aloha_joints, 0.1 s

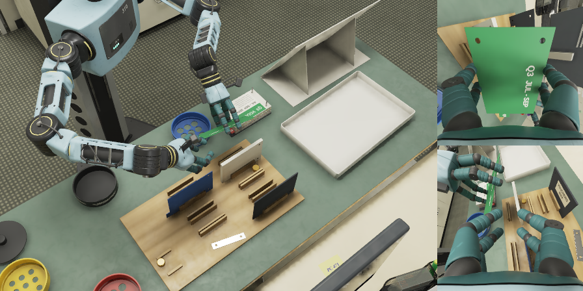R joints 83 70 -74 78 131 -71 46, 569 -313 224, 33 72 -61, 79 -57 -25, 23, tips 19 -20 131, 19 19 131, -19 20 131, -19 -20 131. L joints 78 -2 -71 74 -135 66 29, 590 -171 190, 58 -44 -68, 46 -52 72, 100, tips 19 57 132, 19 -58 132, -19 -58 132, -19 58 132. Torso joints 632. Base. Camera 914 -971 1297, -24 53 -81, 91 41 0
[1.362, -0.036, -1.236, 1.288, -2.349, 1.151, 0.503, 0.89, 0.019, 0.057, 0.132, 0.019, -0.058, 0.132, -0.019, -0.058, 0.132, -0.019, 0.058, 0.132, 1.456, 1.214, -1.291, 1.363, 2.283, -1.237, 0.807, 0.21, 0.019, -0.020, 0.131, 0.019, 0.019, 0.131, -0.019, 0.020, 0.131, -0.019, -0.020, 0.131, 0.632, 0.000, 0.000, 0.000]

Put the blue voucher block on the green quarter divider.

[1.375, 0.041, -1.200, 1.287, -2.156, 1.406, 0.469, 0.76, 0.019, 0.039, 0.134, 0.019, -0.030, 0.135, -0.019, -0.030, 0.135, -0.019, 0.031, 0.135, 1.433, 1.063, -1.348, 1.347, 2.118, -1.119, 0.707, 0.23, 0.019, -0.020, 0.131, 0.019, 0.021, 0.131, -0.019, 0.020, 0.131, -0.019, -0.021, 0.131, 0.632, 0.000, 0.000, -0.001]
